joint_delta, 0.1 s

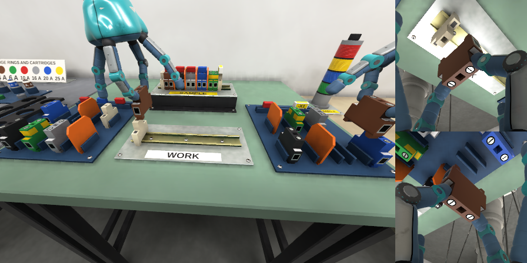R joints 105 73 -110 120 -69 52 51, 396 -232 115, -1 24 -97, -100 -6 -1, 33, tips 0 -22 122, 76 0 122, 0 24 123, -76 0 122. L joints 92 57 -88 114 -81 68 77, 409 151 112, -1 -14 -99, 100 6 -2, 33, tips 0 22 121, 75 0 122, 0 -24 122, -76 0 121. Torso joints 453. Base. Head 7 36. Camera 164 11 205, 80 10 -59, 13 -99 0

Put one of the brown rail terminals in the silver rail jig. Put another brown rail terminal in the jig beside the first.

R500500500500500500500485t500526484i500500500m500462474r500500500 L475470484500458474529485t500468478i500500500m500543463r500500500 B500500500
